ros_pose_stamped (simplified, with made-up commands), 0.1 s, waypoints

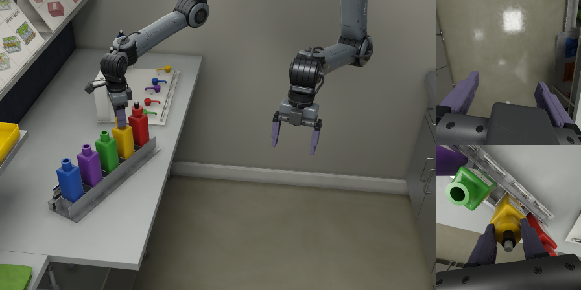R 476 -278 200, 0 -1 -100, -42 -91 0, 39. L 343 351 359, 16 7 -99, 42 -91 0, 94. Base. Camera 1275 989 1183, -57 -57 -60, -71 70 1
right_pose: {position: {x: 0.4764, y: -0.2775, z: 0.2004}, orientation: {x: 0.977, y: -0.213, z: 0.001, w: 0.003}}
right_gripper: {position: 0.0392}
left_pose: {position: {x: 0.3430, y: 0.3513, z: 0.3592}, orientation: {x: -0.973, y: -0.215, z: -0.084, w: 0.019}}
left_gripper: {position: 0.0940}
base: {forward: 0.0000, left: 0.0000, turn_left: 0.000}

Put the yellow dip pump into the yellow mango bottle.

right_pose: {position: {x: 0.4766, y: -0.2759, z: 0.1986}, orientation: {x: 0.899, y: -0.439, z: 0.003, w: -0.001}}
right_gripper: {position: 0.0000}
left_pose: {position: {x: 0.3427, y: 0.3518, z: 0.3589}, orientation: {x: -0.973, y: -0.213, z: -0.084, w: 0.020}}
base: {forward: 0.0002, left: 0.0001, turn_left: 0.000}
